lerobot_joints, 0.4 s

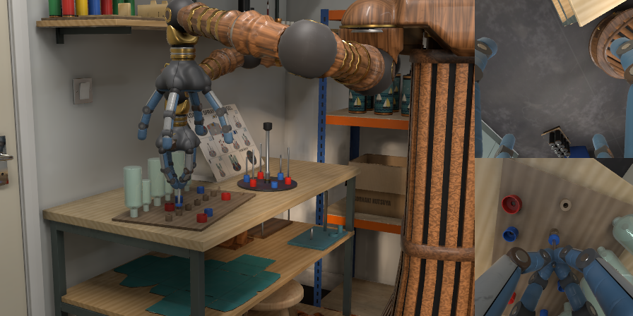R joints 9 96 -105 90 94 -77 112, 655 98 933, 1 -5 -100, 84 -54 4, 1, tips 0 -10 179, 10 0 180, 0 11 179, -11 0 179. L joints 84 96 -75 123 103 -99 131, 503 447 1135, 0 0 -100, 0 -100 0, 195, tips 0 110 179, 110 0 179, 0 -110 179, -110 0 179. Torso joints 311. Base. Camera -25 1847 1357, 27 -95 -18, -96 -27 0
{"right_j1.pos": 9.4, "right_j2.pos": 95.6, "right_j3.pos": -105.3, "right_j4.pos": 89.5, "right_j5.pos": 94.3, "right_j6.pos": -77.4, "right_j7.pos": 111.5, "right_grip.pos": 1, "right_thumb_x.pos": 0.0, "right_thumb_y.pos": -9.9, "right_thumb_z.pos": 179.0, "right_index_x.pos": 10.0, "right_index_y.pos": 0.0, "right_index_z.pos": 179.5, "right_middle_x.pos": -0.4, "right_middle_y.pos": 11.2, "right_middle_z.pos": 179.4, "right_ring_x.pos": -11.2, "right_ring_y.pos": 0.0, "right_ring_z.pos": 178.9, "left_j1.pos": 84.3, "left_j2.pos": 96.0, "left_j3.pos": -75.0, "left_j4.pos": 123.2, "left_j5.pos": 103.3, "left_j6.pos": -99.1, "left_j7.pos": 130.7, "left_grip.pos": 100, "left_thumb_x.pos": 0.0, "left_thumb_y.pos": 109.7, "left_thumb_z.pos": 178.8, "left_index_x.pos": 109.8, "left_index_y.pos": 0.0, "left_index_z.pos": 178.8, "left_middle_x.pos": 0.0, "left_middle_y.pos": -109.7, "left_middle_z.pos": 178.9, "left_ring_x.pos": -109.8, "left_ring_y.pos": 0.0, "left_ring_z.pos": 178.8, "t1.pos": 311.2, "forward.pos": 0.0, "left.pos": 0.0, "turn_left.pos": 0.0}

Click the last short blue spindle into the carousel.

{"right_j1.pos": 14.4, "right_j2.pos": 99.0, "right_j3.pos": -103.1, "right_j4.pos": 95.8, "right_j5.pos": 96.4, "right_j6.pos": -78.9, "right_j7.pos": 111.6, "right_grip.pos": 0, "right_thumb_x.pos": 0.0, "right_thumb_y.pos": 0.3, "right_thumb_z.pos": 173.3, "right_index_x.pos": -5.5, "right_index_y.pos": -0.1, "right_index_z.pos": 170.0, "right_middle_x.pos": 0.6, "right_middle_y.pos": -3.6, "right_middle_z.pos": 170.6, "right_ring_x.pos": 2.3, "right_ring_y.pos": 0.0, "right_ring_z.pos": 170.7, "left_j1.pos": 84.3, "left_j2.pos": 96.0, "left_j3.pos": -75.1, "left_j4.pos": 123.3, "left_j5.pos": 103.2, "left_j6.pos": -99.0, "left_j7.pos": 130.8, "left_grip.pos": 100, "left_thumb_x.pos": 0.0, "left_thumb_y.pos": 109.7, "left_thumb_z.pos": 178.8, "left_index_x.pos": 109.8, "left_index_y.pos": 0.0, "left_index_z.pos": 178.8, "left_middle_x.pos": 0.0, "left_middle_y.pos": -109.7, "left_middle_z.pos": 178.9, "left_ring_x.pos": -109.8, "left_ring_y.pos": 0.0, "left_ring_z.pos": 178.8, "t1.pos": 312.5, "forward.pos": 0.0, "left.pos": 0.0, "turn_left.pos": 0.0}
